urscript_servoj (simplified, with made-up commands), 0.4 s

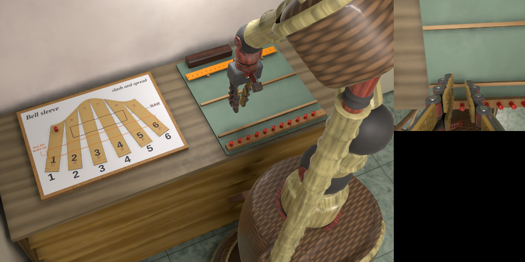R joints 15 -10 37 116 1 36 1, 408 -93 120, 1 1 -100, -29 -96 -1, 19. Torso joints 31. Base. Camera -182 636 1291, 42 -39 -82, -66 -75 3
servoj([0.2536, -0.1665, 0.6470, 2.0190, 0.0261, 0.6310, 0.0242])
rq_move(218)
set_torso([0.031])
set_base([0.000, 0.000, 0.0000])

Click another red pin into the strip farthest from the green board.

servoj([0.5246, -0.2173, 0.6519, 2.0790, 0.0080, 0.6212, -0.2323])
set_base([0.000, 0.000, 0.0002])
